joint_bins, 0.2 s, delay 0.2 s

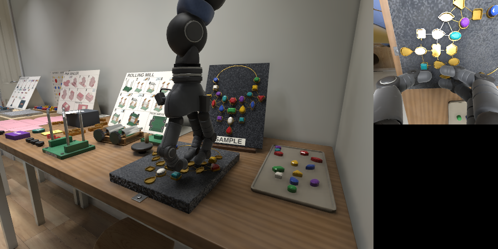R joints 8 98 -114 121 17 -23 149, -47 -630 46, 0 0 -100, 35 -94 0, 15, tips 0 -20 159, 15 18 160, -15 17 160. Torso joints 947. Base. Camera -388 -424 228, 84 -50 -23, -51 -86 -1

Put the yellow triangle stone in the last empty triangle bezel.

123 129 130 122 131 135 68 24 128 128 128 128 128 128 128 128 128 128 128 128 128
